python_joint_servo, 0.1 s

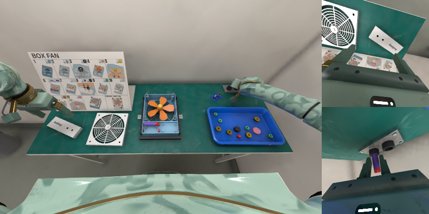R joints 58 56 -74 78 34 -57 -82, 620 -484 41, 64 -38 -67, 51 86 0, 23. L joints 45 84 -46 116 112 -100 60, 387 430 142, 0 0 -100, 2 100 0, 110. Torso joints 293. Base. Camera 153 -1 564, 53 -1 -85, -2 -100 0
right.servo_j([1.017, 0.969, -1.286, 1.363, 0.589, -0.992, -1.434])
right.gripper.move(0.023)
left.servo_j([0.786, 1.460, -0.803, 2.016, 1.959, -1.751, 1.044])
left.gripper.move(0.110)
torso.move(0.293)
base.move(0.000, 0.000, 0.000)

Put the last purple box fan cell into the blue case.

right.servo_j([1.019, 0.969, -1.286, 1.362, 0.591, -0.993, -1.436])
right.gripper.move(0.000)
